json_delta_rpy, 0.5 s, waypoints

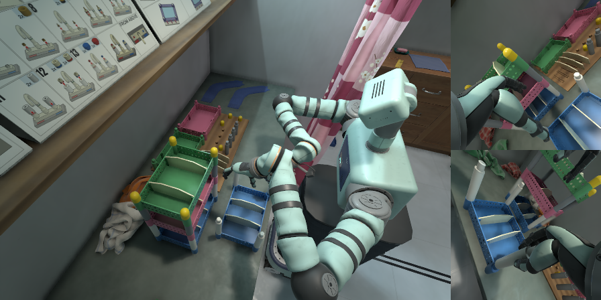R 348 82 169, 0 0 -100, 91 42 0, 17, tips 12 24 105, 20 53 105, 5 54 105. L 469 213 304, 0 0 -100, -100 8 0, 81, tips 13 10 103, 20 -89 104, 6 -90 105. Base. Camera 412 619 935, 18 -63 -76, -95 -30 3

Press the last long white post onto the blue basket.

{"right": {"position": {"x": -0.9, "y": -2.4, "z": -11.6}, "rotation": {"roll": -1.3, "pitch": -2.4, "yaw": 0.4}, "grip": 0.03, "thumb": {"thumb_x": 1.0, "thumb_y": 14.0, "thumb_z": -5.0}, "index": {"index_x": -1.4, "index_y": -4.5, "index_z": -1.5}, "middle": {"middle_x": -0.1, "middle_y": -6.3, "middle_z": -2.2}}, "left": {"position": {"x": 0.1, "y": -0.2, "z": -0.1}, "rotation": {"roll": 0.1, "pitch": 0.0, "yaw": 0.0}, "thumb": {"thumb_x": 0.0, "thumb_y": -0.1, "thumb_z": 0.0}, "index": {"index_x": 0.1, "index_y": 0.0, "index_z": 0.0}, "middle": {"middle_x": 0.1, "middle_y": 0.0, "middle_z": 0.0}}, "base": {"forward": -0.1, "left": -0.3, "turn_left": 0.0}}
